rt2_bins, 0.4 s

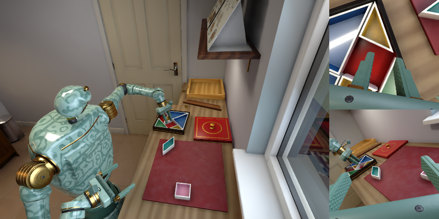R 398 -103 258, 40 91 -7, 89 -41 -20, 110. L 361 514 88, 37 -16 -91, -46 -89 -3, 31. Base. Camera 778 -472 903, -34 76 -56, 93 36 -7

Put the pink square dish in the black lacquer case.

0 128 128 128 128 128 128 0 162 63 129 128 131 151 182 128 128 128
